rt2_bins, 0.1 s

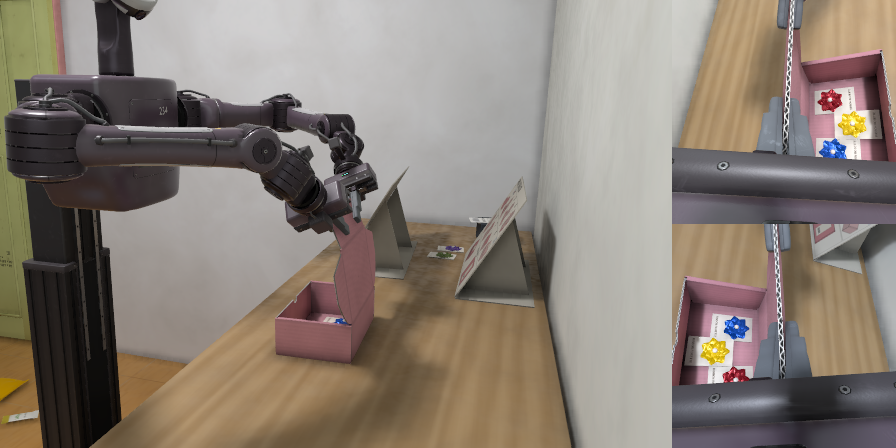R 567 -57 247, 27 76 -59, 91 0 41, 2. L 566 52 249, 27 -76 -59, -91 0 -41, 2. Base. Camera 819 -1079 503, -24 94 -23, 97 25 2

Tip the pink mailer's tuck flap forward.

0 122 127 126 127 101 128 254 122 128 126 127 101 129 255 128 128 128
